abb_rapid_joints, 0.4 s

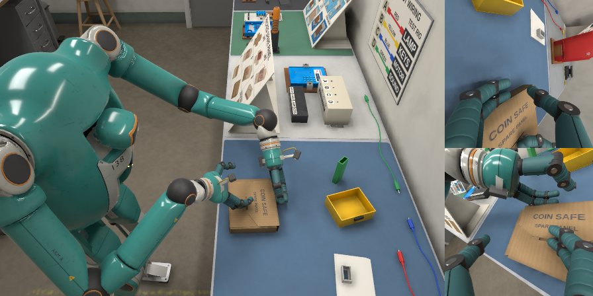R joints 31 22 -35 115 30 -60 125, 460 36 77, 52 64 -56, 49 -77 -42, 96, tips 0 -57 146, 12 56 146, -12 56 147. L joints 48 22 -23 74 69 -63 117, 586 15 55, 29 -73 -62, -8 -67 74, 26, tips 0 22 146, 12 -21 146, -12 -21 146. Torso joints 481. Base. Camera 534 -596 881, -13 69 -72, 99 15 -3
T_ROB_R: MoveAbsJ [30.6,22.4,-35.0,114.9,30.2,-59.9,124.9], vmax, fine, tool0;
T_ROB_R: g_MoveTo 96.0;
T_ROB_R: Set_thumb [0.0,-57.1,145.5];
T_ROB_R: Set_index [11.5,56.3,146.4];
T_ROB_R: Set_middle [-11.5,55.6,146.9];
T_ROB_L: MoveAbsJ [48.2,21.6,-22.6,73.8,68.9,-63.0,116.7], vmax, fine, tool0;
T_ROB_L: g_MoveTo 25.8;
T_ROB_L: Set_thumb [0.0,22.0,145.5];
T_ROB_L: Set_index [11.5,-20.9,146.3];
T_ROB_L: Set_middle [-11.5,-21.0,146.5];
Set_torso [480.9];
Set_base [0.0,0.0,0.0];

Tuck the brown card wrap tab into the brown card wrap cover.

T_ROB_R: MoveAbsJ [37.1,23.0,-33.0,112.1,40.2,-67.6,128.6], vmax, fine, tool0;
T_ROB_R: g_MoveTo 107.6;
T_ROB_R: Set_thumb [0.0,-57.4,145.5];
T_ROB_R: Set_index [11.5,56.4,146.6];
T_ROB_R: Set_middle [-11.5,78.6,140.9];
T_ROB_L: MoveAbsJ [51.1,21.0,-21.9,69.6,70.0,-63.5,116.6], vmax, fine, tool0;
T_ROB_L: g_MoveTo 25.1;
T_ROB_L: Set_thumb [0.0,22.1,145.5];
T_ROB_L: Set_index [11.5,-21.2,146.3];
T_ROB_L: Set_middle [-11.5,-19.2,146.2];
